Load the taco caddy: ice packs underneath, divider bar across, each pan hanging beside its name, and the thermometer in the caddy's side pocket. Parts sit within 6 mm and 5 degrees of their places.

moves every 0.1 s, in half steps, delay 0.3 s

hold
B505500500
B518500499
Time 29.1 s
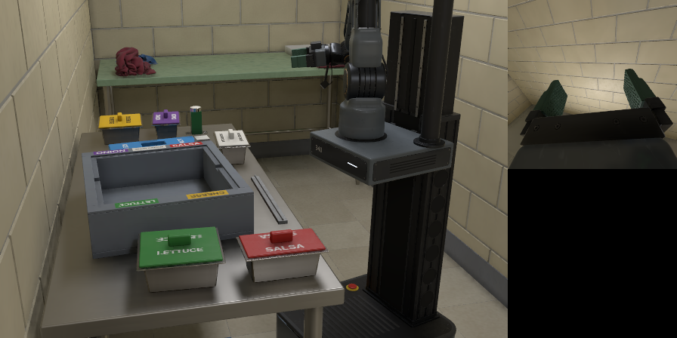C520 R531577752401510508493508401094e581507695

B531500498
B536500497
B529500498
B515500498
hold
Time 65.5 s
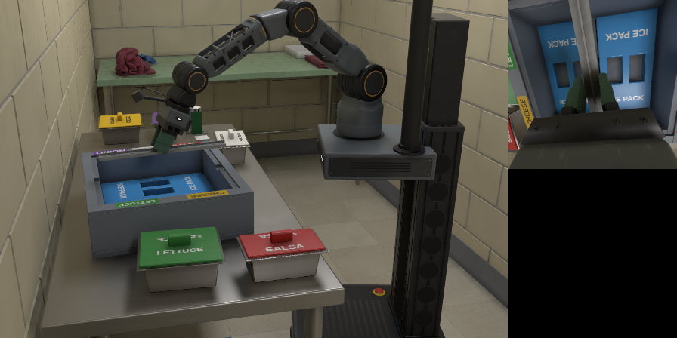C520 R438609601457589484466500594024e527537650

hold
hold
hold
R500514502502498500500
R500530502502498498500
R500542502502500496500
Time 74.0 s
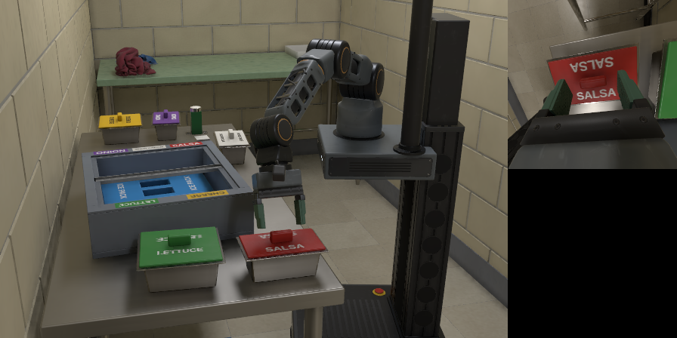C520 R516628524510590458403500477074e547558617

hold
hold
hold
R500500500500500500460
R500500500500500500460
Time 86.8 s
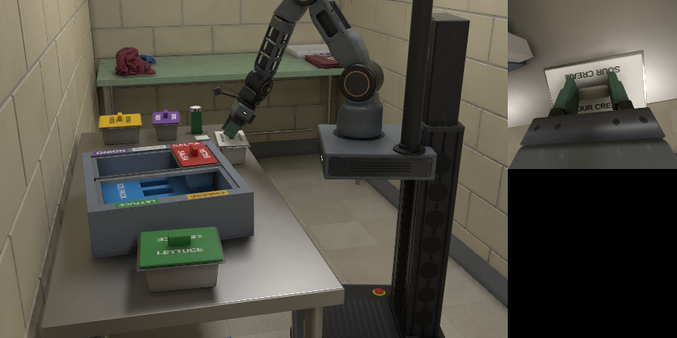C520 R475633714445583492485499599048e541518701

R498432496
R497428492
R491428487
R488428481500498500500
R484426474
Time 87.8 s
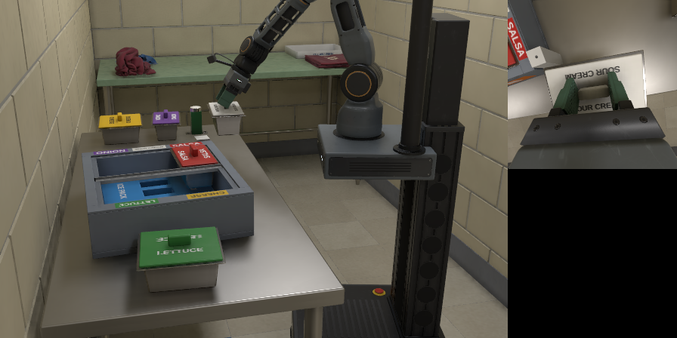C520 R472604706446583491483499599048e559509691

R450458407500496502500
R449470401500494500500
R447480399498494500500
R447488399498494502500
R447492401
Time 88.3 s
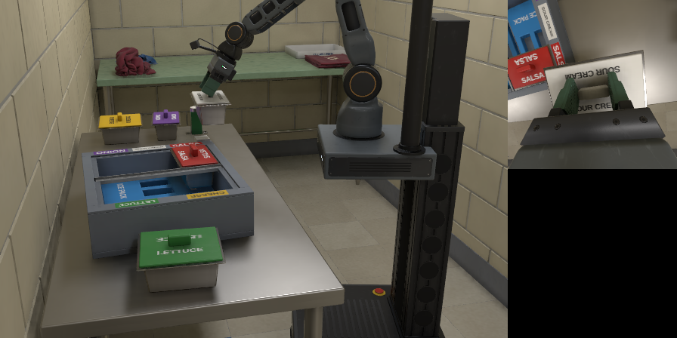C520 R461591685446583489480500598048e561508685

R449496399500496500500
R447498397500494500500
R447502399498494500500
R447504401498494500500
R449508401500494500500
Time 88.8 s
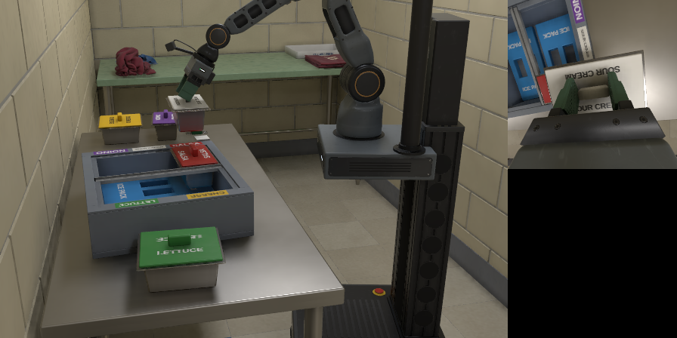C520 R447589658447584487475500597048e550511679

R451512403500494502500
R458518416
R464522430498496500500
R474526453
R486526475
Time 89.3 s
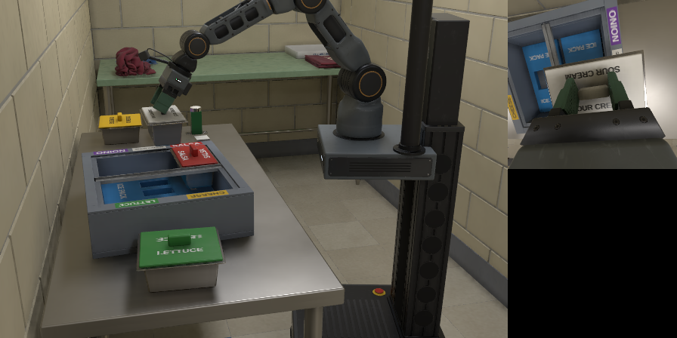C520 R433591632447583484470500595048e536521668

R495518489
hold
hold
R502498502
hold
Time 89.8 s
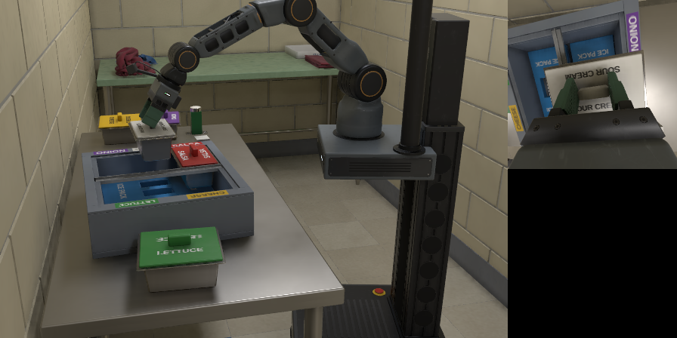C520 R428598623448583482469501595048e528529662

hold
hold
R502510502
R502526502
R502546502498500498500
R502554500
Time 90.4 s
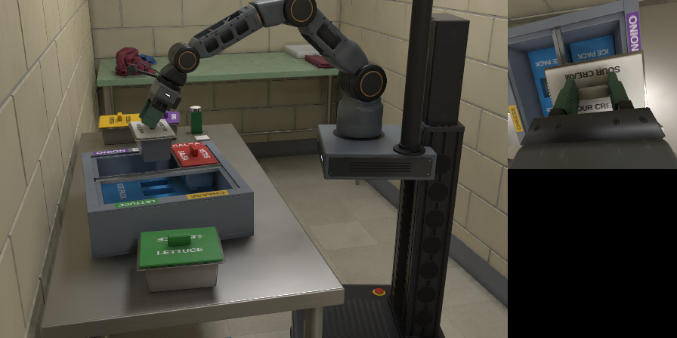C520 R428599623448583482469501595048e528529662

R504556500496500498500
R502548500
R502538500496500500500
R502528500
R502518500
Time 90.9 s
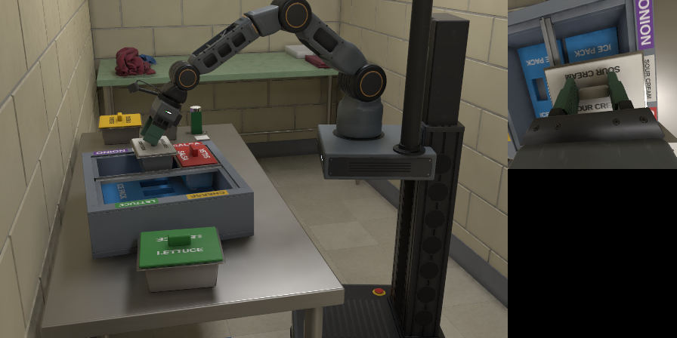C520 R428611623449583480469503595048e525533661

R502512502
R502508504
R501504506
R500502504502500500500
R500502500506500501500
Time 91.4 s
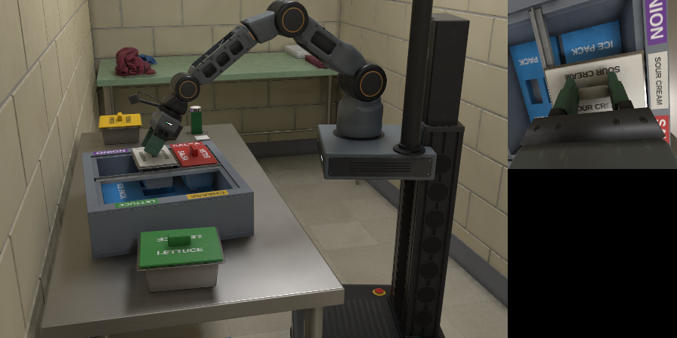C520 R428618623449583479469504595048e522536661

R500504498506498503500
R502504498506498503500
R502504500
hold
hold
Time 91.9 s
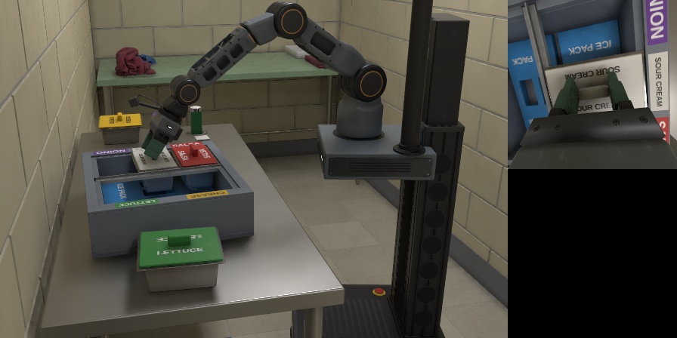C520 R428620623448583483468500595048e522537660

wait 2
R500502500500500500526
hold
R500500502
R500498502
R500496500
R500494500
R500482500
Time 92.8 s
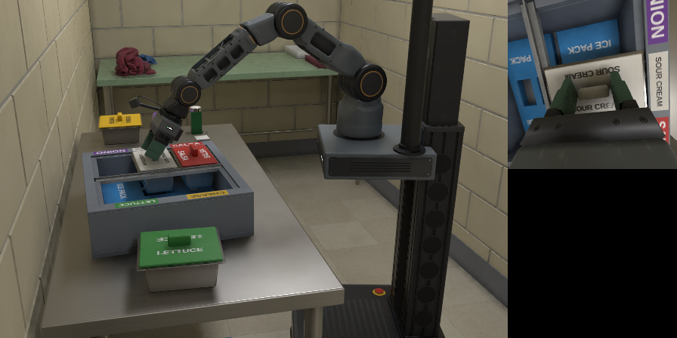C520 R428620623448584483468500595060e522537660

R504468504
R516460524498502500500
R530464547498504498500
R542472570496506498500
R552482585496508496500
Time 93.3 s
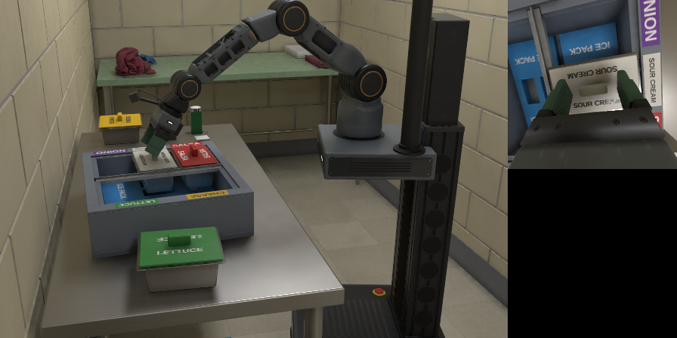C520 R430614625448583483469500595074e525533661

R557490596496510496500
R559494598496510496500
R559496598496508496500
R559496598496508496500
R559498598498508496500
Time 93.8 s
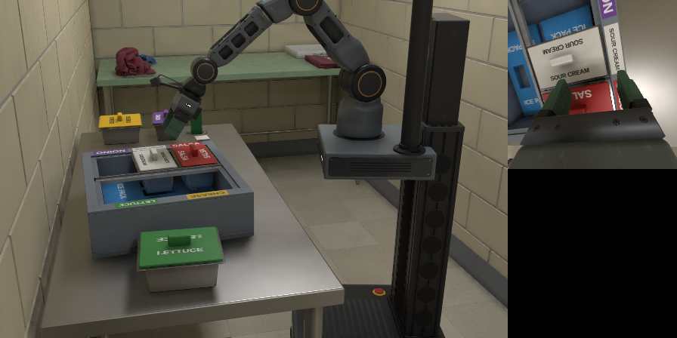C520 R441610644449584483475504597074e533523670

R559500598500510498500
R559500598500510498500
R559500598500510496500
R559502600500510496500
R559502600500510496500
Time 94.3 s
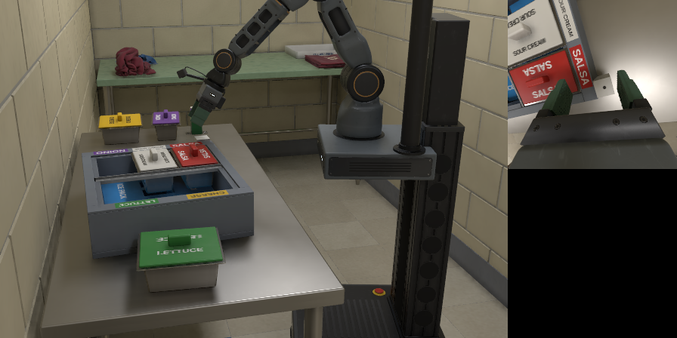C520 R457609670449585485483506598074e545514680

R559502600500510498500
R559502598502510498500
R559502598504512498500
R559502600504512498500
R559502600504510496500
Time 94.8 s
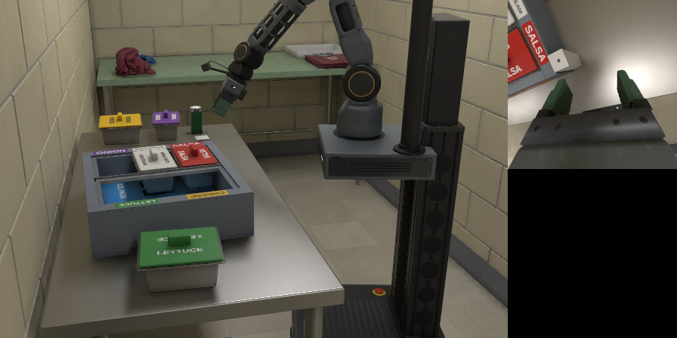C520 R474609698450586490492507599074e558509689

R559502600504510496500
R559502600504512496500
R559500600504512498500
R559500600506512499500
R559502600506512497500
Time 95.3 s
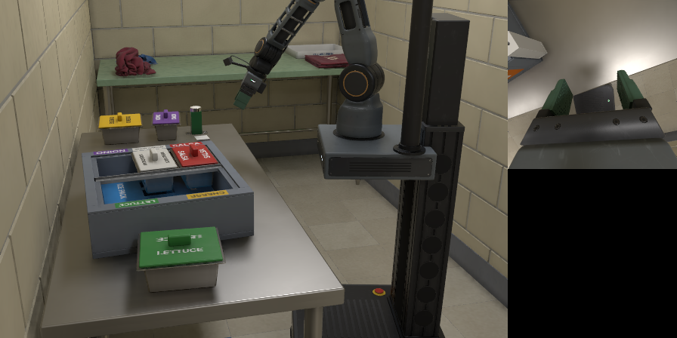C520 R489610724451587498502504600074e565507693

R559502600504510496500
R559500600504510496500
R561500600504512496500
R559502600504512496500
R559502602502512496500
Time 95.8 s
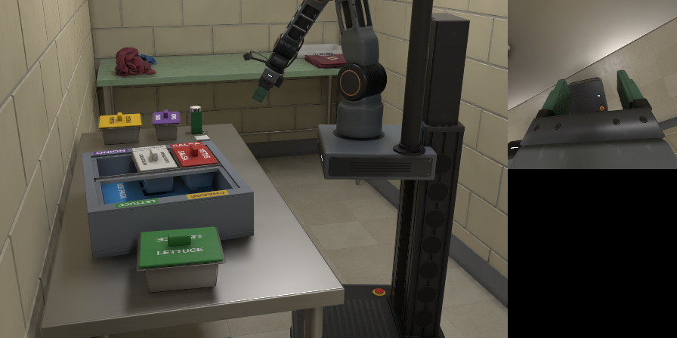C520 R503610747452588505511500599074e567508698

R559500600502510496500
R561500598502510496500
R561500600500510498500
R559502600500510498500
R559502600500510498500
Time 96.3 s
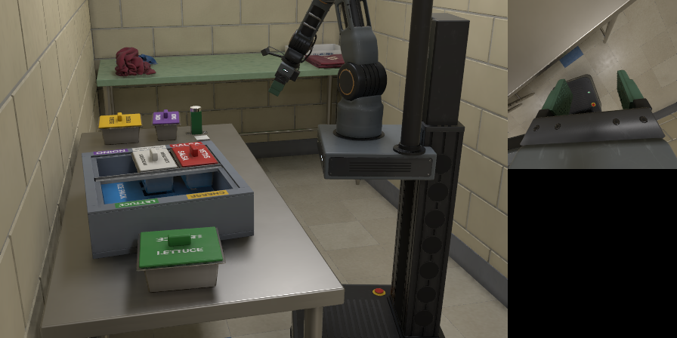C520 R519609772455589512520497598074e568510708

R559500598500512498500
R561500598498512498500
R558500594498510498500
R554500587498508498500
R547500577498508498500
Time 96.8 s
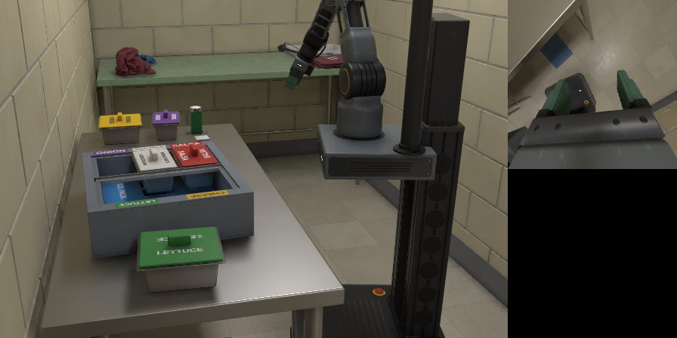C520 R534609798458589515529497596074e571516722

R537500562
R526500545500504500500
R517500530500504500500
R509500513
R504500504
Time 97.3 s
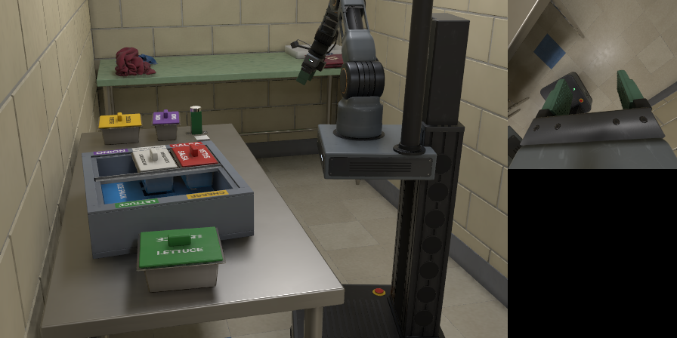C520 R547609818460590516535499594074e575525735

hold
R500500500
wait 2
B502500503
B510500513
B521501529
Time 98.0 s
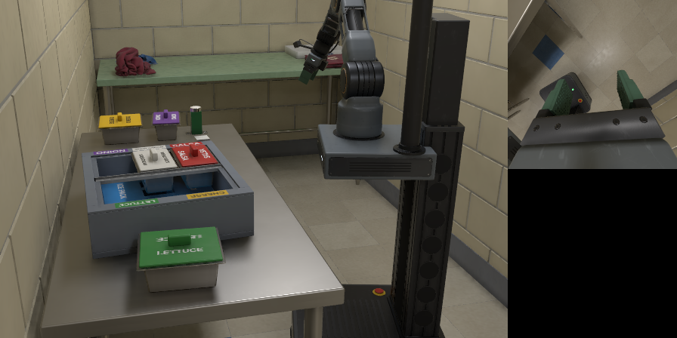C520 R548609821460590516536499593074e576527738

R494500499 B532501546
R494500499 B541502558
R496500498 B547503566
B552504573
B555504574
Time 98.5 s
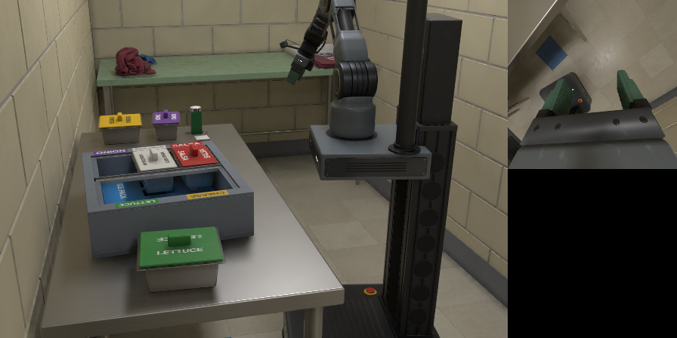C520 R531609817459590513529499596074e564527736

B555504573
B551503569
B545503562
B538502551
B529501539
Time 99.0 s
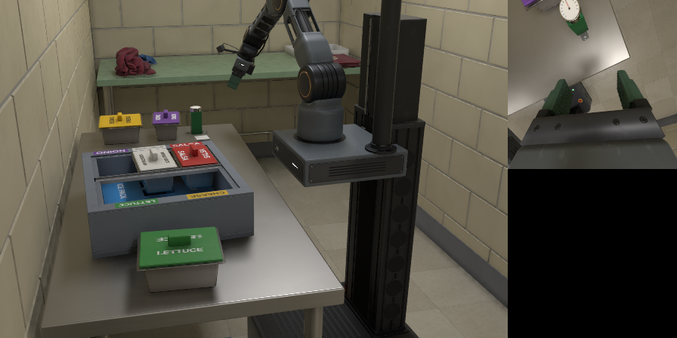C520 R471609792457590502504499600074e524527723

R502500502 B519501523
B508501510
R504498504
R504498502
hold
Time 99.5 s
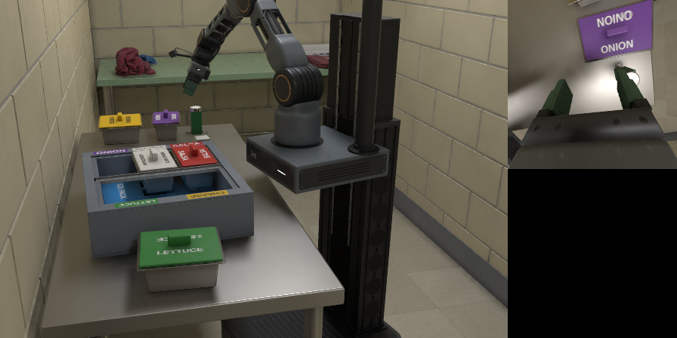C520 R435609768458590495486499599074e500527709

hold
hold
R498500502 B500500500
R489500511
R478500522
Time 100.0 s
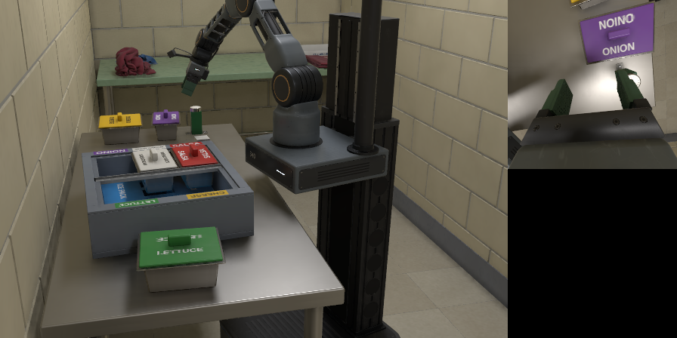C520 R436609768458590495486499599074e500527709

R465500533
R454502540500498500500
R450506546
R449510548
R458520540
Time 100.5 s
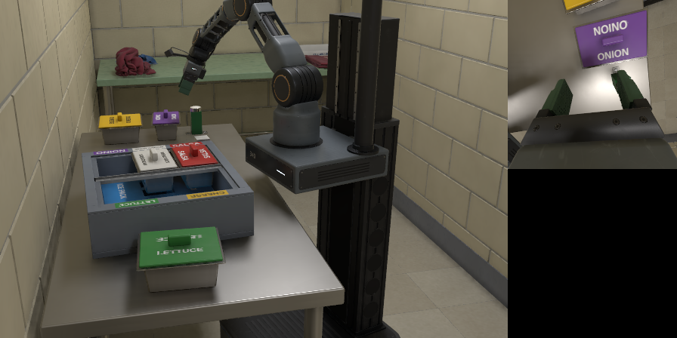C520 R432609772458590495486499599074e497531712

R471530529
R485530515
R493522505
R498512500
hold
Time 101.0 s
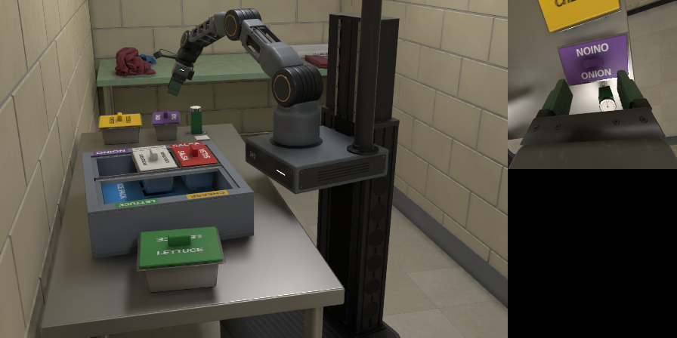C520 R420613783458591494486500599074e490547720

R500500500
hold
hold
R490514497
R480530494500498500500
R471548491
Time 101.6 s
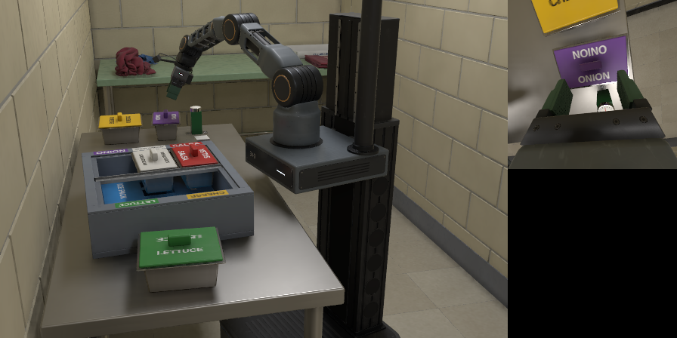C520 R419616784458590495486499599074e489550721

R467556491
R471556491
R476546494
R484534497
R490524499
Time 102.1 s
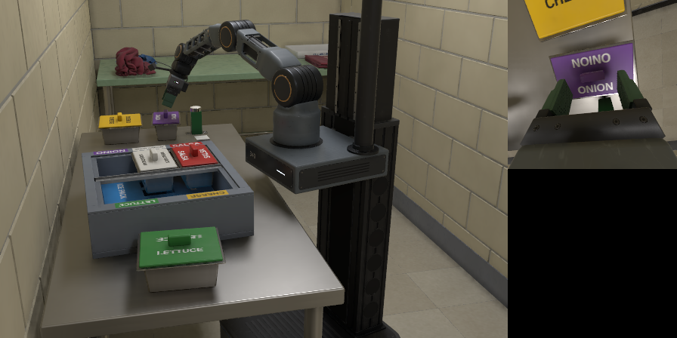C520 R414625782458590494485499599074e485556722

R494512499
hold
hold
hold
R500500500500500500460
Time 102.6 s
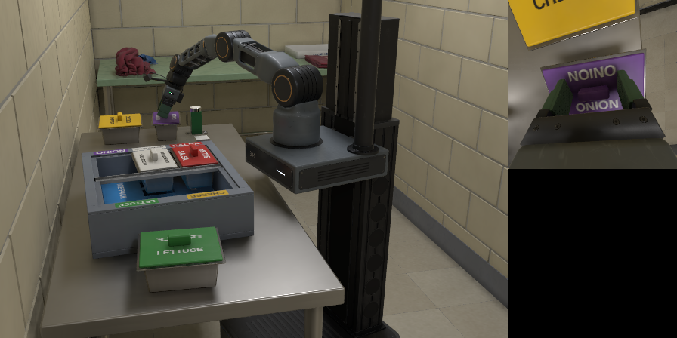C520 R410633781458590494485499599074e483564723

R500500500500500500460
R500500500500500500460
hold
R502500500500500500460
R502500500500500500460
R500498500500500500460
R500498500500500500490
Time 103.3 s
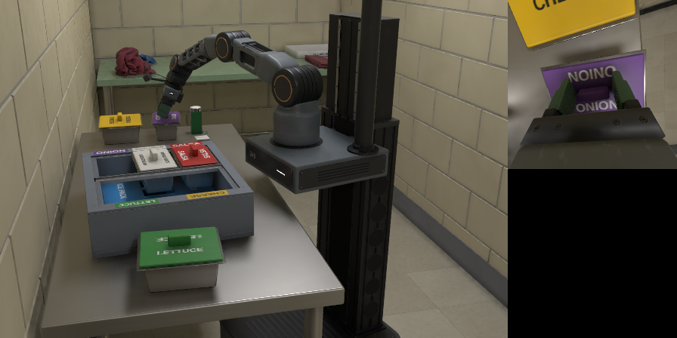C520 R410633781458590494485499599055e483564723

R500488500500500500490
R498470498500500500490
R497444494
R495426486
R491414471500498500500
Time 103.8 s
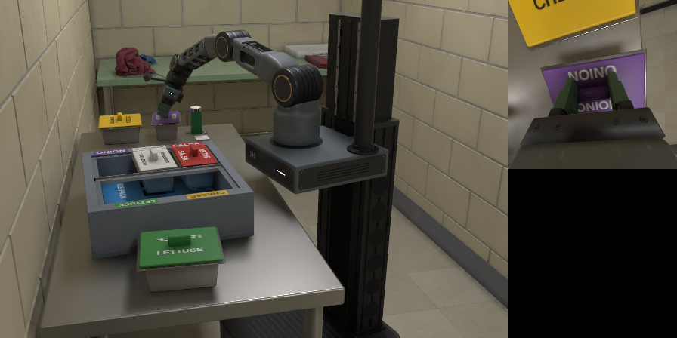C520 R410631781458590494485500599048e483562722

R484410450
R478418432500498500500
R473432417500498500500
R472446407500496500500
R473456401
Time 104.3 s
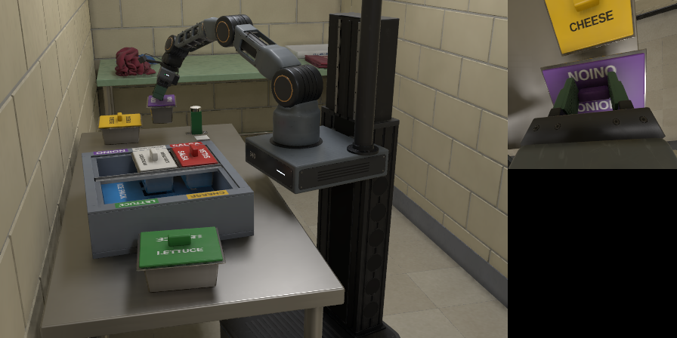C520 R407613773458590494484500599048e484551717

R475466397500496500500
R476474393
R478478394500496500500
R480482392
R482488390500496500500
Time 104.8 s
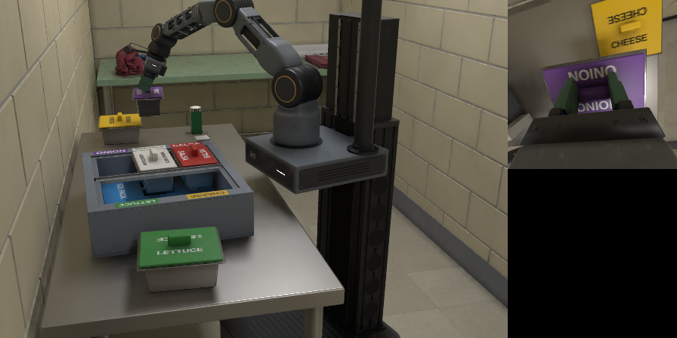C520 R400602748458590493482499598048e484534703

R484492388
R486492388498496500500
R490494391
R490496389500496498500
R492496389
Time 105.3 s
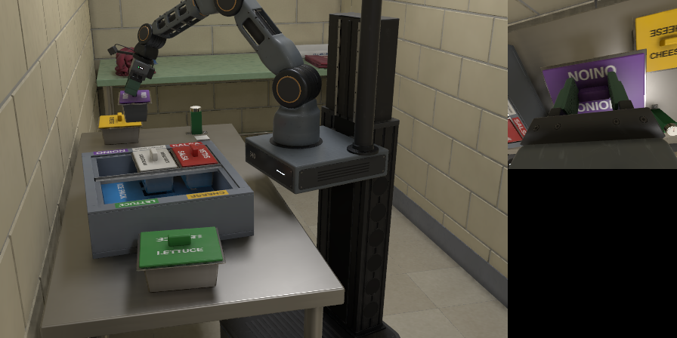C520 R395599719457590492479499598048e486524689

R496496389500496500500
R500496390
R500496388498496500500
R502498388
R504496390500496500500
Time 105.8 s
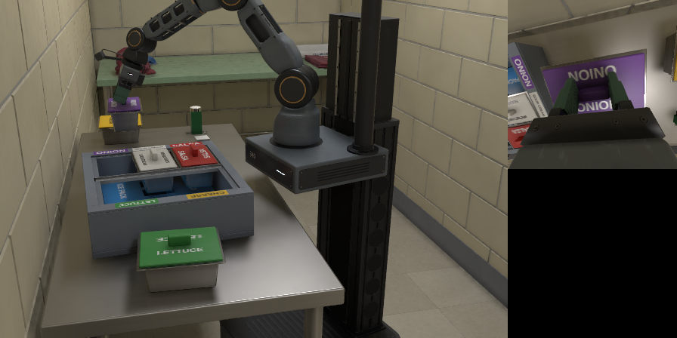C520 R393599690458590490476499597048e488519677

R508496390500496500500
R510496388500496500500
R512496389500496500500
R514496389500496500500
R516498389
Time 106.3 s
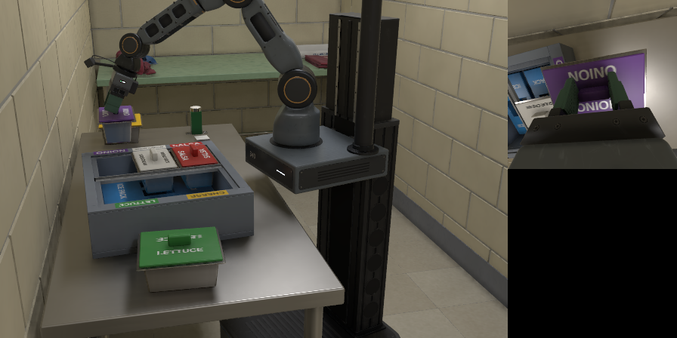C520 R394599661458590489474500596048e490517666

R518496391500496500500
R520496395
R521496407498496500500
R517498423
R513496443
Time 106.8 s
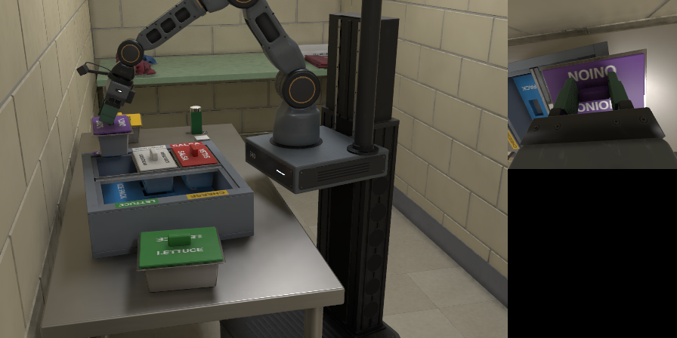C520 R398599632458590488471500596048e492516656

R510496461500498500500
R506496476
R505496490
hold
hold
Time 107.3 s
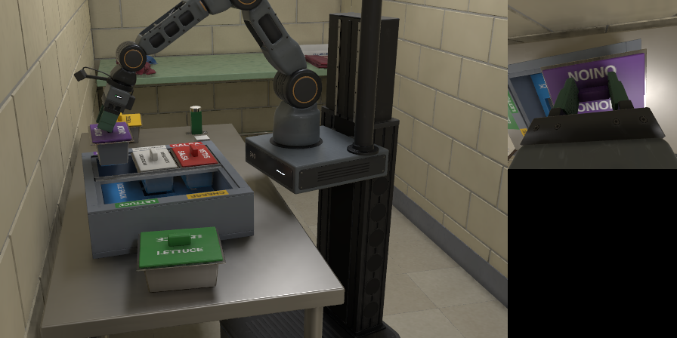C520 R402599615459590486469500595048e492517649

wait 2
R500512502500500498500
R500528502
R500546500498500498500
R502554500496500498500
R502554500496500498500
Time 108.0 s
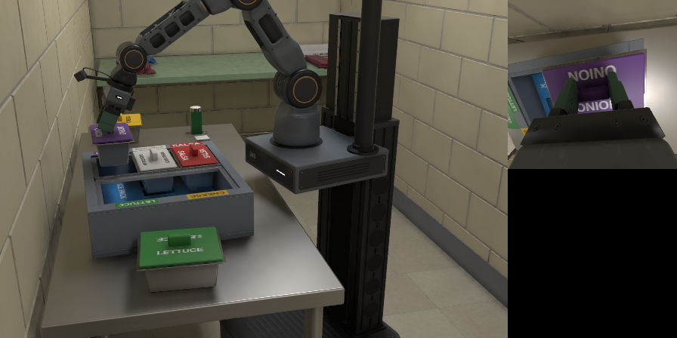C520 R402600615459590486469500595048e492517649

R502548500496500498500
R502536500496500500500
R502528500
R502518500
R500512500
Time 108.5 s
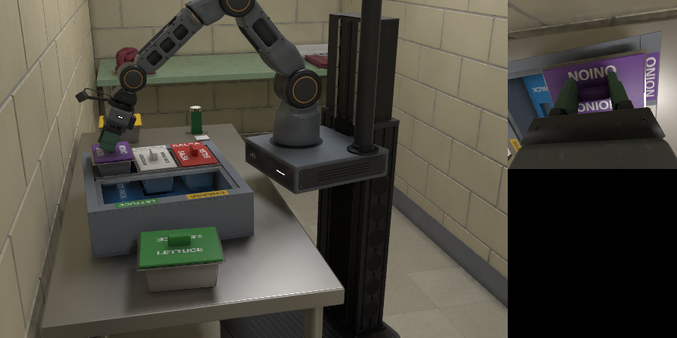C520 R402614614461591484469504595048e486521647

R500506502
R500504504
R500504504502498500500
R500506502504498502500
R500508500506500503500
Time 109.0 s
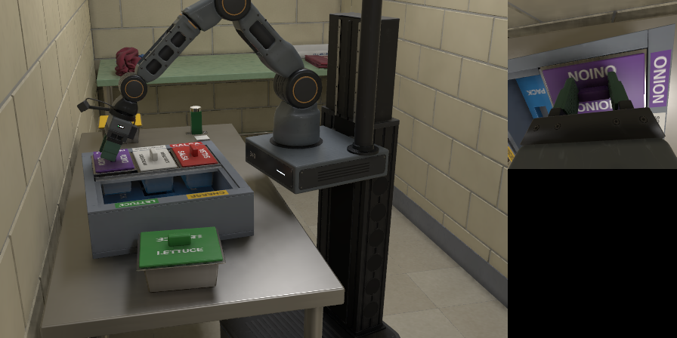C520 R402619615461590483469504595048e484523647

R500508498504500502500
R500506498
hold
hold
hold
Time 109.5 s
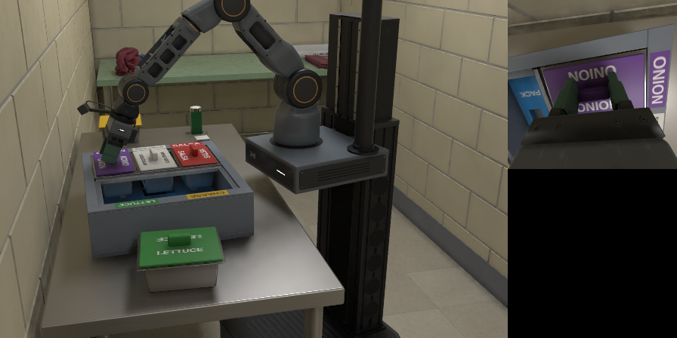C520 R402621615460591487469500595048e483524645

hold
R498506500500500500523
hold
R498504500
R498502500
hold
R502494502
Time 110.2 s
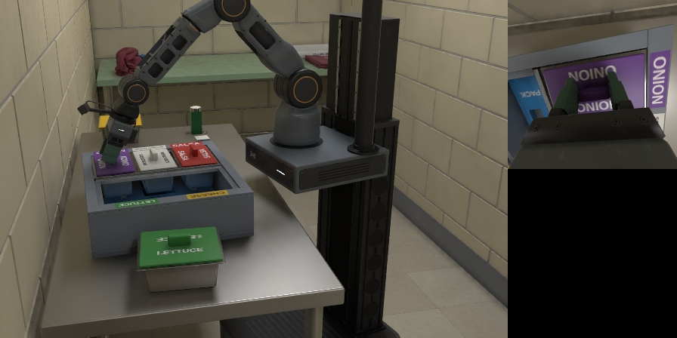C520 R402621615459590487469500595055e483524645

R502484500
R502472496
R514464479
R530464461498502502500
R546474438
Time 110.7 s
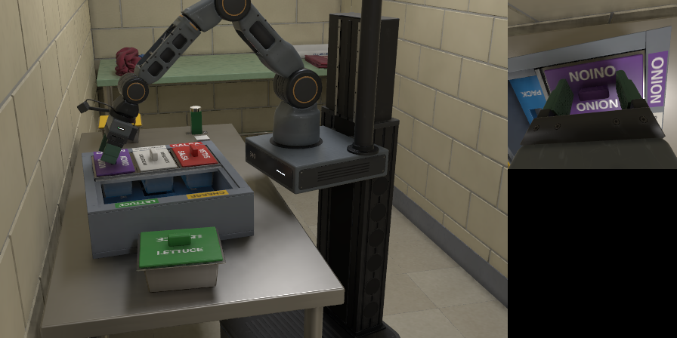C520 R402619615459590487469500595071e484524646

R557484423500504502500
R562492413500504502500
R564492412498504504500
R564496414498504504500
R562498413498504504500
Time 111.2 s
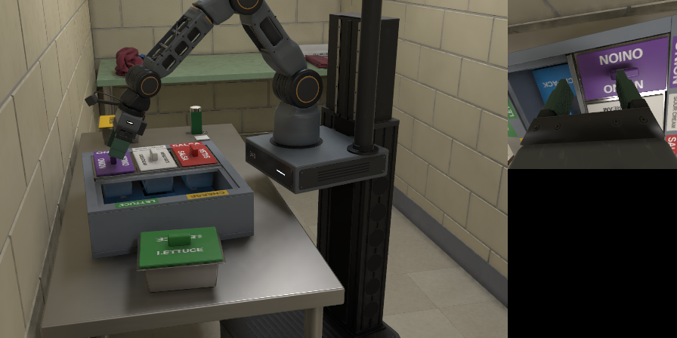C520 R412612601458590487471500596071e491519643

R562498413
R564498414498504502500
R562498413496504504500
R562500413498504504500
R562500413498504504500
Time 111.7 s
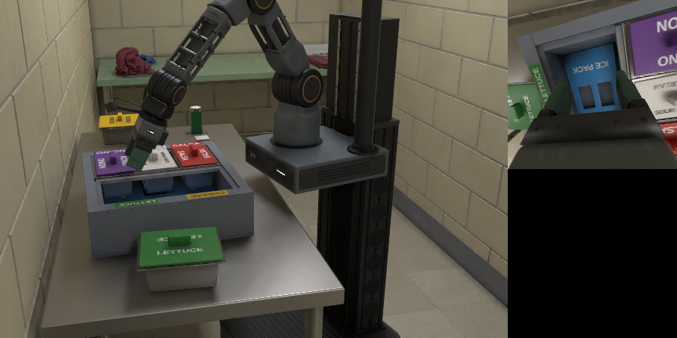C520 R430611576454588487475501597071e500519632

R564500414
R564502414498502502500
R562502413498504504500
R562506413500504504500
R562508415500504504500
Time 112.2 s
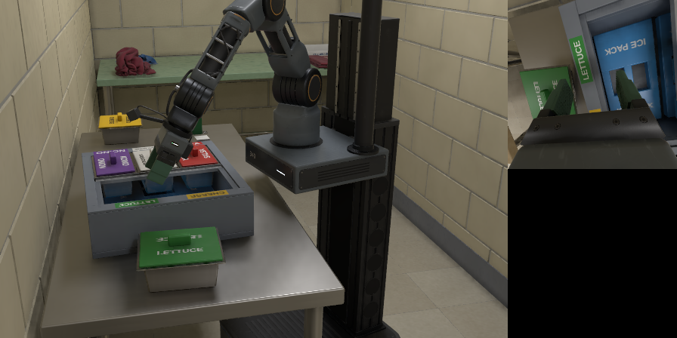C520 R446611555451586487478502597071e505522623

R560510419500504504500
R557512423
R548516436500502502500
R537520451500502502500
R523520468
